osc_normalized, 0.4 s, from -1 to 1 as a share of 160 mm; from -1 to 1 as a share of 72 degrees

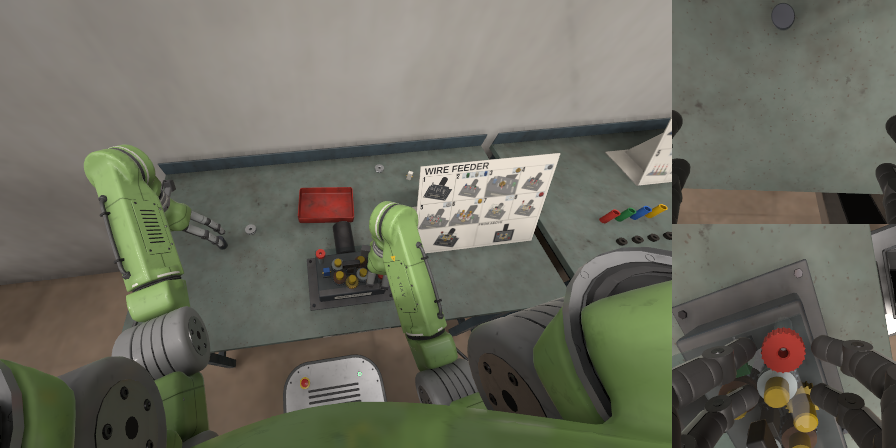R 353 -159 125, 0 0 -100, -95 31 0, 35, tips 18 -26 146, 18 26 146, -18 26 147, -18 -26 147. L 468 311 221, 0 0 -100, 0 -100 0, 126, tips 18 74 147, 18 -74 147, -18 -74 147, -18 74 147. Base. Head -8 58. Camera 101 -9 811, 52 -7 -85, -14 -99 0

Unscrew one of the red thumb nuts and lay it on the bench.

[0.051, -0.036, 0.000, -0.001, -0.005, -0.442, 0.45, 0.000, 0.000, 0.000, 0.000, 0.000, 0.000, 0.000, 0.000, 0.000, 0.000, 0.000, 0.000, 0.000, 0.000, 0.000, 0.000, 0.000, 0.000, -1.00, 0.000, 0.000, 0.000, 0.000, 0.000, 0.000, 0.000, 0.000, 0.000, 0.000, 0.000, 0.000, 0.000, 0.000, 0.000, 0.000, 0.000]
